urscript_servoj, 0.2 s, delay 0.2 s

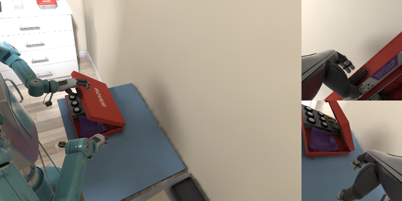R joints 11 60 -42 134 25 -58 36, 339 -209 154, 1 0 -100, 89 46 1, 70, tips 15 4 124, 21 89 125, 4 90 125. L joints 30 44 -80 128 -45 -74 88, 414 115 213, 65 -8 -75, -75 10 -66, 51, tips 15 -13 125, 21 -79 126, 4 -79 125. Torso joints 412. Base. Camera 180 -635 986, 49 49 -72, 81 -57 16
servoj([0.1928, 1.0534, -0.7405, 2.3330, 0.4443, -1.0107, 0.6307]) # right
rq_move(69) # right
set_thumb([0.015, 0.004, 0.124]) # right
set_index([0.021, 0.089, 0.125]) # right
set_middle([0.004, 0.090, 0.125]) # right
servoj([0.5234, 0.7603, -1.4041, 2.2324, -0.7829, -1.2848, 1.5321]) # left
rq_move(119) # left
set_thumb([0.015, -0.013, 0.125]) # left
set_index([0.021, -0.079, 0.126]) # left
set_middle([0.004, -0.079, 0.125]) # left
set_torso([0.412])
set_base([0.000, 0.000, 0.0000])

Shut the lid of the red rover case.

rq_move(70) # right
set_thumb([0.015, 0.005, 0.124]) # right
set_index([0.021, 0.090, 0.125]) # right
servoj([0.3342, 0.7416, -1.5323, 2.0235, -1.2664, -1.3207, 1.8318]) # left
rq_move(124) # left
set_thumb([0.016, -0.015, 0.125]) # left
